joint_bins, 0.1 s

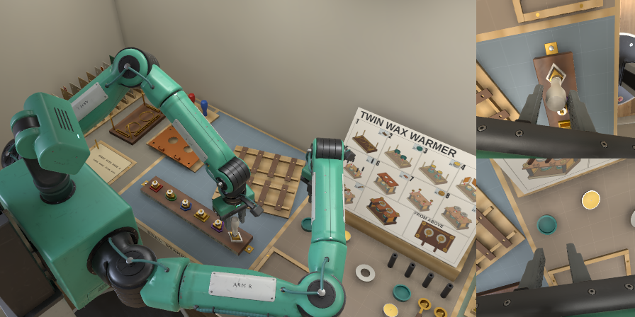R joints 92 57 -80 96 -88 102 -141, 603 -361 145, 0 0 -100, 0 -100 0, 32. L joints 126 -18 -115 90 -50 59 167, 410 -217 98, 1 -1 -100, -98 20 -1, 35. Torso joints 549. Base. Camera -100 -763 1166, 47 49 -73, 71 -70 -1

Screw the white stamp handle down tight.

128 128 128 128 128 128 128 74 125 130 131 128 123 131 109 36 128 128 128 128
